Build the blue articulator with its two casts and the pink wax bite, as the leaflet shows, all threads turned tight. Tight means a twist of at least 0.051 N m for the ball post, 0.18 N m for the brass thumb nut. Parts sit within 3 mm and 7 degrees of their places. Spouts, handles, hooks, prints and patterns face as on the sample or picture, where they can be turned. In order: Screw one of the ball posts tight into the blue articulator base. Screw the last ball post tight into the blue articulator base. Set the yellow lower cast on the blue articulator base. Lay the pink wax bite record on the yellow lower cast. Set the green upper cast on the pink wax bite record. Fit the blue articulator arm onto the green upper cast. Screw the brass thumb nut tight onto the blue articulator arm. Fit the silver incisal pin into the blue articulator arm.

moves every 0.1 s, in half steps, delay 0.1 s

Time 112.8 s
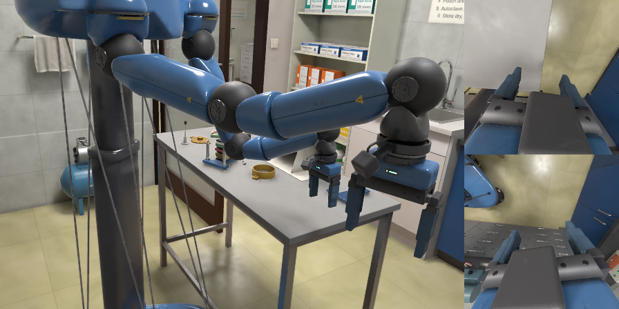C521 R562583379500600500575500434094e504546431 L580643531505600497546495411080e512612570

L521496531
L536494552
L551492571
L562492586501500504500
L567498595
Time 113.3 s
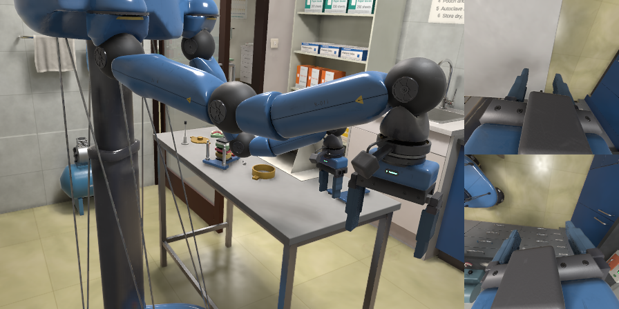C521 R562583379500600500575500434094e504546431 L590641544504600497546496411052e517611573

R500500500 L569504597502500501500
L567510597502500501500
L567518595502500501500
L566528591502500501500
L563538590502500501500
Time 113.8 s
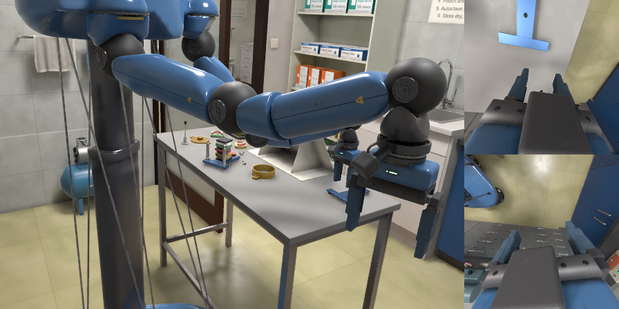C521 R562583379500600500575500434094e504546431 L609644571501600499546498411052e530604582

L556542580
L546538566502500499500
L532530545
L517524524
L507514509
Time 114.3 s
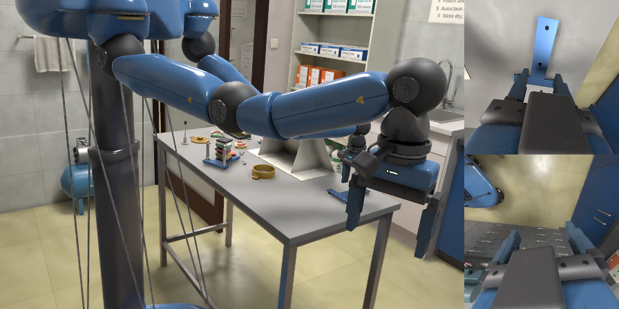C521 R562583380500600500575500434094e504546431 L622655589500600500546500411052e541594590

L502504501
L499500498500500500500
hold
L500500500
hold
hold
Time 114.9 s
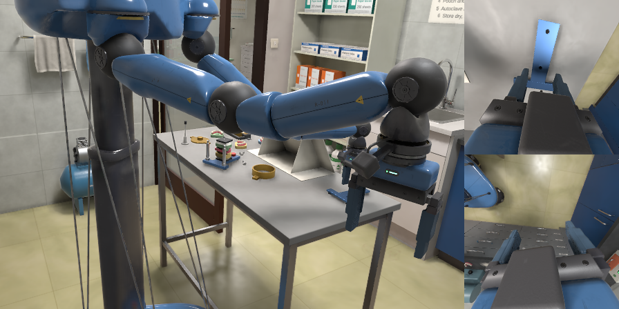C521 R562583379500600500575500434094e504546431 L622656590500600500546500411052e543593590

L499506502
L500516506
L499528504
L499534502
L500528500
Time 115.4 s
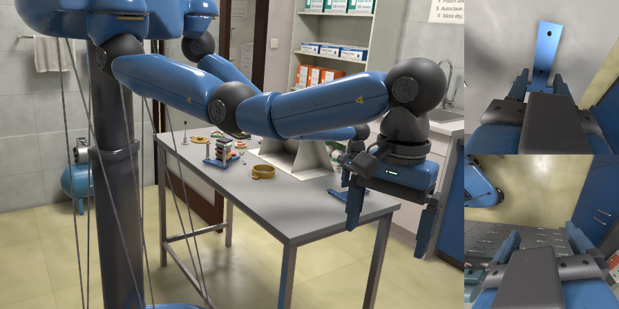C521 R562583379500600500575500434094e504546431 L622661591500600500546500411052e543593591

L500518500
hold
hold
L500498500500500500460
L500500500500500500460
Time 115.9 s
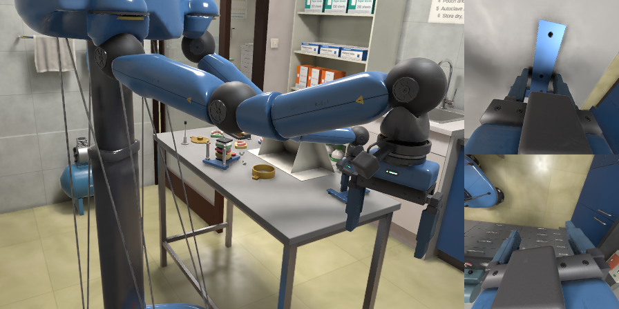C521 R562583379500600500575500434094e504546431 L622664591500600500546500411052e543592591

L500500500500500500460
L498500501500500500460
L498498501500500500490
L500498500500500500490
L500498500500500500490
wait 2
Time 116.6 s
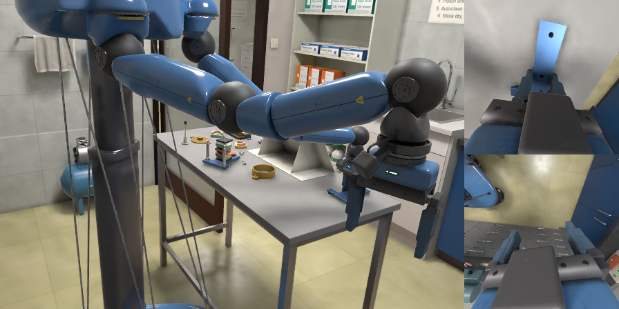C521 R562583379500600500575500434094e504546431 L622664591500600500546500411036e544592591

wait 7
L498486499
L496470495
L493448481499504498500
L485432463501508496500
L474424437500514494500
